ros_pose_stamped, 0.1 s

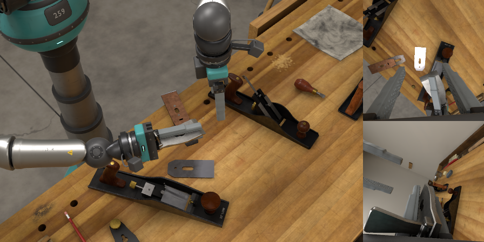R 487 65 248, 50 87 1, 28 -15 -95, 12. L 500 118 321, 4 6 -100, 80 -60 -1, 68. Camera 927 -350 1080, -46 39 -79, 68 73 -4
right_pose: {position: {x: 0.4868, y: 0.0647, z: 0.2484}, orientation: {x: -0.699, y: 0.069, z: -0.291, w: 0.650}}
right_gripper: {position: 0.0124}
left_pose: {position: {x: 0.4997, y: 0.1177, z: 0.3209}, orientation: {x: -0.893, y: -0.449, z: -0.031, w: 0.020}}
left_gripper: {position: 0.0677}

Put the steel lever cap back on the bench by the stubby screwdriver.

right_pose: {position: {x: 0.4983, y: 0.1111, z: 0.2320}, orientation: {x: -0.701, y: 0.074, z: -0.292, w: 0.646}}
right_gripper: {position: 0.0001}
left_pose: {position: {x: 0.4991, y: 0.1135, z: 0.3095}, orientation: {x: -0.832, y: -0.553, z: -0.044, w: 0.029}}
